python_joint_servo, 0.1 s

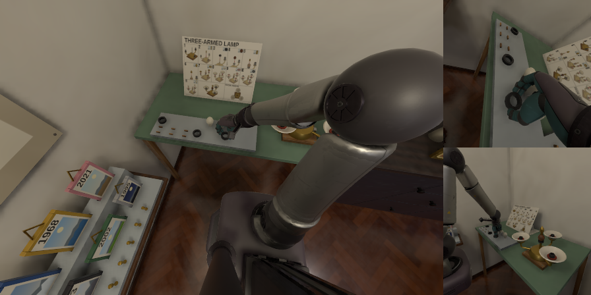R joints -4 16 15 123 60 23 -95, 416 205 838, 0 0 -100, 50 87 0, 38, tips 15 20 124, 24 72 125, 6 73 125, -10 40 59, -21 40 54. Torso joints 558. Base. Camera 7 164 1426, 49 7 -87, 14 -99 0
arm.servo_j([-0.073, 0.286, 0.255, 2.148, 1.048, 0.409, -1.665])
arm.gripper.move(0.038)
arm.move_thumb(0.015, 0.020, 0.124)
arm.move_index(0.024, 0.072, 0.125)
arm.move_middle(0.006, 0.073, 0.125)
arm.move_ring(-0.010, 0.040, 0.059)
arm.move_little(-0.021, 0.040, 0.054)
torso.move(0.558)
base.move(0.000, 0.000, 0.000)

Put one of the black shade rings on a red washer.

arm.servo_j([-0.050, 0.211, 0.152, 2.089, 0.894, 0.525, -1.488])
arm.gripper.move(0.023)
arm.move_thumb(0.016, 0.029, 0.122)
arm.move_index(0.023, 0.068, 0.124)
arm.move_middle(0.006, 0.068, 0.124)
arm.move_ring(-0.010, 0.042, 0.057)
arm.move_little(-0.021, 0.040, 0.053)
